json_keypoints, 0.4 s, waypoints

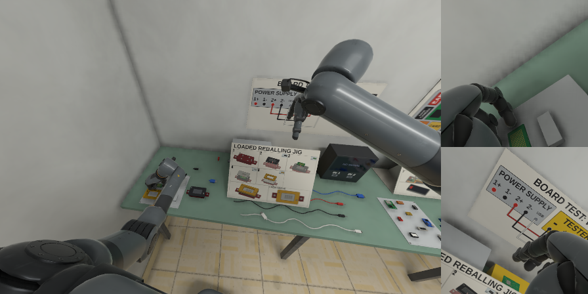R 597 -88 475, 0 0 -100, 100 0 0, 96, tips 17 -13 122, 29 106 123, 6 107 125, -18 107 121. L 506 513 4, -1 1 -100, 27 -96 -1, 31, tips 17 -14 109, 27 -78 110, 6 -44 75, -13 -40 67. Base. Camera 131 24 741, 72 22 -66, 29 -96 0
{"right": {"points": [597.4, -87.8, 594.9, 539.4, -87.8, 474.9, 655.4, -87.9, 474.9], "thumb": [16.9, -12.7, 121.9], "index": [29.1, 105.9, 123.5], "middle": [5.6, 107.0, 124.6], "ring": [-18.0, 106.8, 121.1]}, "left": {"points": [506.7, 511.9, 124.1, 512.5, 488.5, 3.9, 498.7, 537.2, 4.4], "thumb": [17.3, -14.0, 108.7], "index": [26.8, -78.3, 110.1], "middle": [5.6, -44.0, 75.2], "ring": [-13.1, -40.3, 66.8]}, "base": [0.0, 0.0, 0.000]}

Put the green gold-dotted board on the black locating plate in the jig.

{"right": {"points": [597.2, -87.9, 594.9, 539.2, -87.8, 474.9, 655.2, -87.9, 474.9]}, "left": {"points": [506.6, 512.0, 121.5, 512.1, 490.5, 1.3, 499.4, 535.4, 1.8], "thumb": [17.2, -18.0, 107.4], "index": [26.8, -75.2, 108.9], "middle": [5.6, -44.0, 75.3], "ring": [-13.1, -40.3, 67.0]}}
